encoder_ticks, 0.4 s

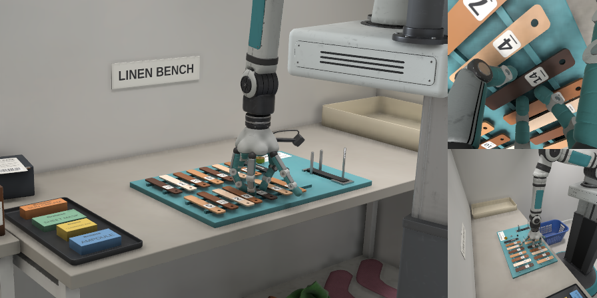R joints 18 64 110 1 6 -96, 454 -127 33, 0 0 -100, 23 97 0, 32, tips 0 -24 147, 109 -35 133, 14 19 147, -14 19 147, -112 -36 130. Torso joints 860. Camera -512 1264 596, 59 -77 -27, -79 -61 3
2253,2781,3298,2063,2115,956,32,0,-24,147,109,-35,133,14,19,147,-14,19,147,-112,-36,130,860

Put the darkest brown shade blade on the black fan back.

2254,2789,3296,2081,2105,933,32,0,-23,147,113,-37,129,14,20,147,-14,19,147,-113,-37,128,860
